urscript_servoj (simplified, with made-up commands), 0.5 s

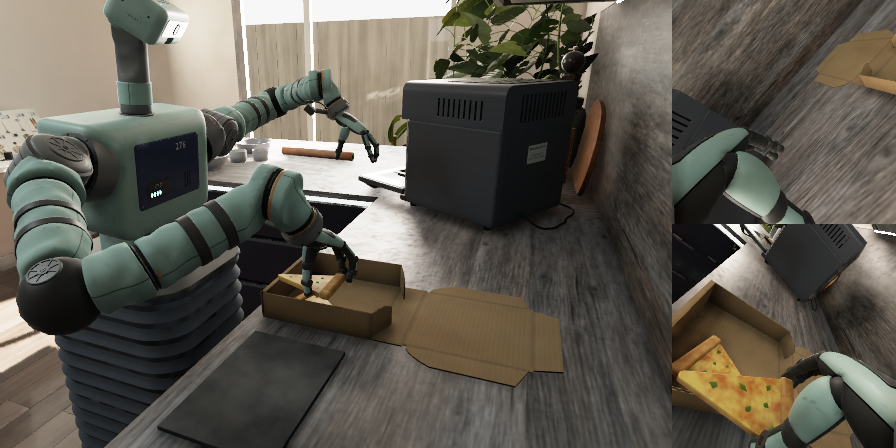R joints 58 51 -39 106 102 -84 21, 491 -111 101, 0 0 -100, 49 87 0, 67, tips 12 1 105, 18 80 106, 3 82 105. L joints -13 97 38 130 110 -87 69, 378 359 213, -1 0 -100, -100 0 1, 81, tips 13 10 103, 18 -89 104, 3 -90 105. Torso joints 273. Base. Camera 763 -748 456, -35 87 -34, 93 37 -1
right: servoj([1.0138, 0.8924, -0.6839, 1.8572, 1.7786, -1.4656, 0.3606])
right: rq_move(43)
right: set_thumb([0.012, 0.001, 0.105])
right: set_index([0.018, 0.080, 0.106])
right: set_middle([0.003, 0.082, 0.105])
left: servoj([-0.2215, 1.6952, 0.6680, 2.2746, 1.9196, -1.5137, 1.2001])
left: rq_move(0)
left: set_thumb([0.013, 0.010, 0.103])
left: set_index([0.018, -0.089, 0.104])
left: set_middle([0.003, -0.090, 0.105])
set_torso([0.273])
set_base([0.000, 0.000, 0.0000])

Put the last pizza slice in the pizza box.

right: servoj([1.1712, 0.6178, -0.8259, 1.7581, 1.5884, -1.4793, 0.5911])
right: rq_move(91)
right: set_thumb([0.013, 0.008, 0.105])
right: set_index([0.017, 0.075, 0.106])
right: set_middle([0.004, 0.080, 0.105])
left: servoj([-0.2209, 1.6931, 0.6738, 2.2749, 1.9245, -1.5190, 1.2010])
set_torso([0.272])
set_base([0.000, 0.000, 0.0001])
